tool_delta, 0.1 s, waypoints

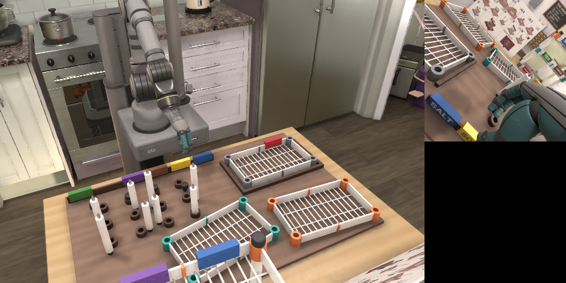R -98 570 793, 1 100 0, 40 0 -92, 32, tips 12 17 105, 20 62 106, 5 61 105. Base. Camera 663, -2 57 82, 100 3 0

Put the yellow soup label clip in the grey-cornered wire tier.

R484498518500499500499t500500500i500500500m500500500 B500500501
